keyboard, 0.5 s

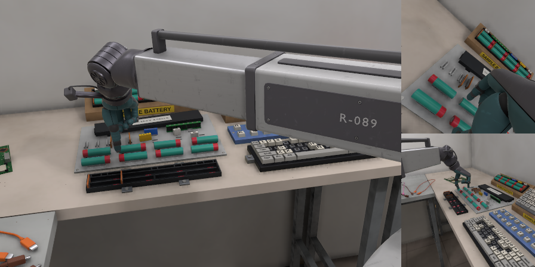R -208 450 884, 2 100 -7, -17 8 98, 30, tips 15 14 122, 15 81 123, 6 36 86, -8 31 78, -18 33 70. Base. Camera 494, -2 44 90, 100 4 0

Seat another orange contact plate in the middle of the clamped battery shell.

> a16 f10 w79 i3 x1
